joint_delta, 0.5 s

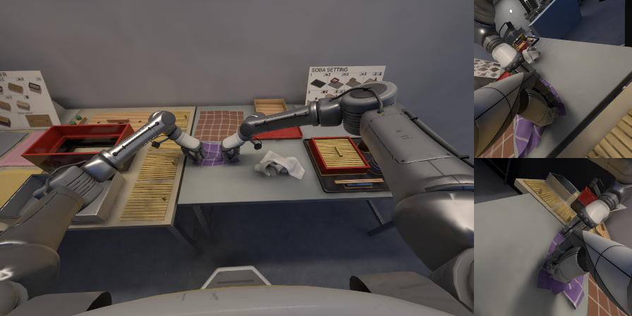R joints 80 35 -98 88 109 -29 -42, 640 0 839, 7 0 -100, -5 100 0, 0, tips 19 52 130, 25 61 135, 6 56 134, -11 56 131. L joints 46 39 -42 83 90 -78 -66, 645 172 837, 3 0 -100, 22 98 0, 0, tips 18 -48 131, 25 -63 135, 6 -61 135, -11 -58 131. Torso joints 759. Base. Head -3 50. Camera 134 -3 1453, 64 -3 -77, -5 -100 0

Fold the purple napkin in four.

R508502493509493506517500t499496504i500492500m501495502r500496500 L498502501508497503513500t500492497i498510497m500504499r500501500 B500500500 E500500
